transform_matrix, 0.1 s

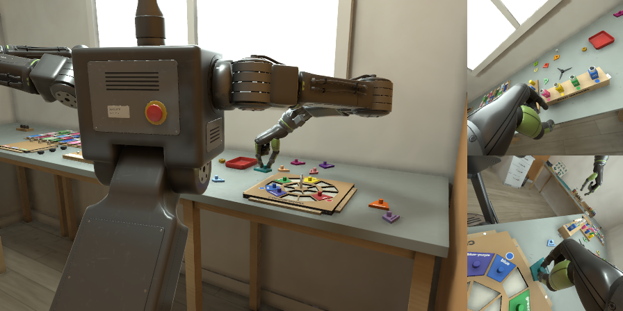R 421 -179 73, 3 7 -100, -22 97 6, 1, tips 15 35 124, 16 57 125, 6 45 63, -10 43 57, -22 42 51. L 349 339 220, 0 0 -100, -100 1 0, 13, tips 15 -27 124, 15 -66 126, 6 -43 74, -10 -40 66, -21 -39 59. Base. Camera -689 -382 372, 94 26 -23, 27 -96 0
right matrix: -0.976 -0.217 0.034 0.421 -0.214 0.974 0.074 -0.179 -0.049 0.065 -0.997 0.073; gripper: 0.001; thumb: 0.015 0.035 0.124; index: 0.016 0.057 0.125; middle: 0.006 0.045 0.063; ring: -0.010 0.043 0.057; little: -0.022 0.042 0.051
left matrix: -0.010 -1.000 -0.005 0.349 -1.000 0.010 -0.001 0.339 0.002 0.005 -1.000 0.220; gripper: 0.013; thumb: 0.015 -0.027 0.124; index: 0.015 -0.066 0.126; middle: 0.006 -0.043 0.074; ring: -0.010 -0.040 0.066; little: -0.021 -0.039 0.059
base: 0.000 0.000 0.000

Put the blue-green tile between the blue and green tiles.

right matrix: -0.907 -0.420 0.017 0.407 -0.417 0.905 0.078 -0.209 -0.048 0.064 -0.997 0.068; gripper: 0.000; thumb: 0.016 0.042 0.122; index: 0.017 0.050 0.123
left matrix: -0.010 -1.000 -0.005 0.350 -1.000 0.010 -0.002 0.339 0.002 0.005 -1.000 0.219; index: 0.015 -0.067 0.126
